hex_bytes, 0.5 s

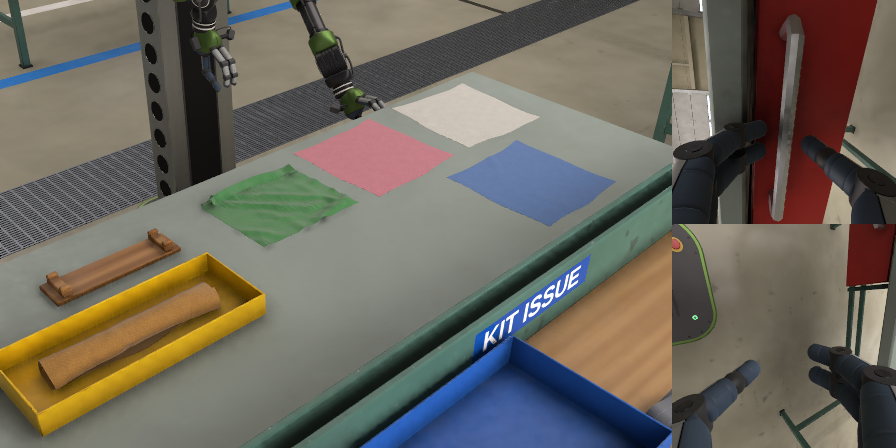R -282 883 2036, 35 87 -36, 61 -50 -61, 44, tips 0 -31 146, 12 30 147, -12 30 146. L 142 987 2014, 67 21 -71, -14 98 15, 32, tips 0 25 146, 12 -24 147, -12 -24 147. Base. Camera 1724, 1 54 84, 100 -2 0

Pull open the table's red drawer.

800800800800800800A61800800800800800800800800800800800800800800800EBE80078F800800873801800873801800800800
